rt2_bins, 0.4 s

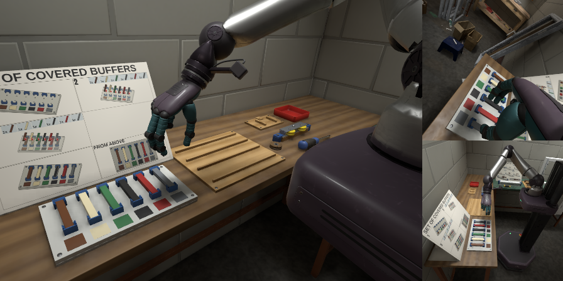R 417 200 139, 1 0 -100, -12 99 0, 47, tips 15 15 124, 24 78 125, 7 78 125, -10 40 66, -22 39 59. Base. Camera -33 405 398, 74 -50 -45, -53 -85 6

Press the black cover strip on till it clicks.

0 128 128 128 128 128 128 130 128 128 128 128 128 128 128 128 128 128 128 128 128 128 128 128 128 128
